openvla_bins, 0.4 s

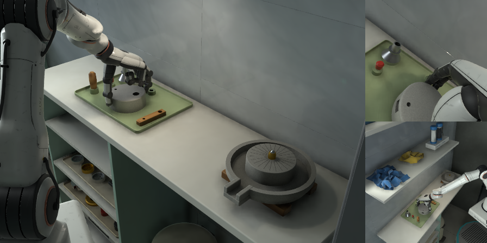R -188 -94 1426, 1 85 53, 74 -36 56, 118, tips 21 -2 176, 34 137 178, 9 137 178, -14 58 83, -30 58 75. Camera 728, 0 -85 -53

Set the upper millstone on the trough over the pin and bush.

129 125 126 128 128 128 189 130 148 126 127 118 128 128 118 127 128 130 125 127 129 126
